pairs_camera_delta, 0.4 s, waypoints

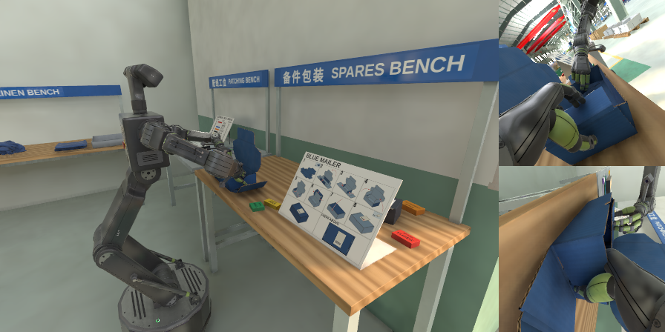R -24 99 1364, 59 57 57, -50 -29 81, 0, tips 15 41 124, 24 53 125, 6 53 125, -10 43 56, -22 42 50. L -155 -7 1535, 21 97 -7, -41 15 90, 63, tips 15 -8 124, 24 -86 126, 6 -86 125, -10 -40 66, -21 -39 60. Base. Camera 543, -3 -95 -31

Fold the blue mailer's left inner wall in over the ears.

R: position x=+1 y=+8 z=-1 rotation rx=+0.3 ry=+0.2 rz=-0.6 grip=+1 thumb thumb_x=+5 thumb_y=+33 thumb_z=-17 index index_x=-3 index_y=-12 index_z=-5 middle middle_x=-2 middle_y=-18 middle_z=-10 ring ring_x=+0 ring_y=-1 ring_z=+0 little little_x=+1 little_y=-1 little_z=+1 | L: position x=+1 y=+10 z=+2 rotation rx=+4.8 ry=-0.9 rz=+2.3 grip=+1 thumb thumb_x=+0 thumb_y=+0 thumb_z=+0 index index_x=+0 index_y=+0 index_z=+0 middle middle_x=+0 middle_y=+0 middle_z=+1 ring ring_x=+0 ring_y=+0 ring_z=+0 little little_x=+0 little_y=+0 little_z=+0 | base forward=+0 left=+0 turn_left=+0.0
